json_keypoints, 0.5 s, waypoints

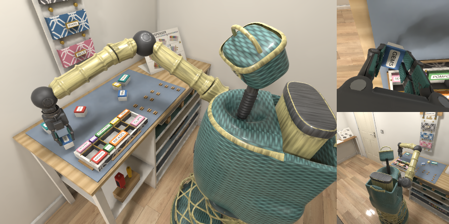R 795 144 95, 0 0 -100, -58 -81 0, 41. Base. Camera 195 574 768, 18 -73 -66, -96 -27 3
{"arm": {"points": [795.8, 143.5, 215.1, 813.1, 168.9, 95.2, 777.4, 119.0, 95.1]}, "base": [0.0, 0.0, 0.000]}

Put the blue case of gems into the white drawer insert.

{"arm": {"points": [743.2, 104.1, 251.3, 749.3, 132.1, 131.4, 736.8, 77.0, 131.2]}}
